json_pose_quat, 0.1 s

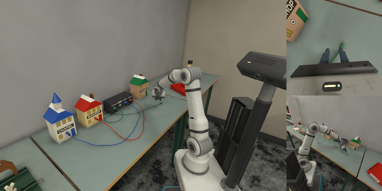R 229 -570 59, -11 -58 -81, -98 20 -1, 32. Base. Camera 421 657 673, -4 -90 -42, -100 3 2
{"arm": {"position": [0.229, -0.570, 0.059], "rotation": [0.236, 0.601, -0.737, 0.201], "gripper": 0.032}, "base": [0.000, 0.000, 0.000]}

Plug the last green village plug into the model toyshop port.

{"arm": {"position": [0.221, -0.575, 0.057], "rotation": [0.248, 0.554, -0.773, 0.185]}}
